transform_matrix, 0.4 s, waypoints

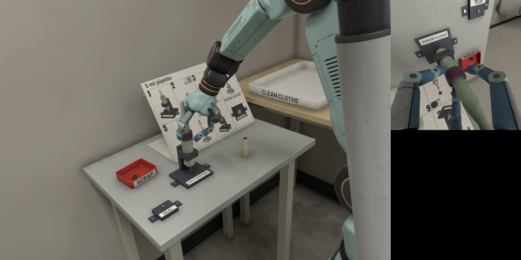R 488 -38 918, 39 30 -87, 69 53 49, 49, tips 0 -32 147, 28 16 147, -28 17 147. Base. Camera -106 541 1351, 62 -64 -46, -75 -65 -10
matrix: -0.607 0.695 0.386 0.488 0.795 0.527 0.301 -0.038 0.005 0.489 -0.872 0.918; gripper: 0.049; thumb: 0.000 -0.032 0.147; index: 0.028 0.016 0.147; middle: -0.028 0.017 0.147
base: 0.000 0.000 0.000

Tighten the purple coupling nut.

matrix: -1.000 0.027 0.007 0.492 0.027 0.869 0.495 -0.039 0.007 0.495 -0.869 0.918; index: 0.029 0.016 0.147; middle: -0.029 0.017 0.147
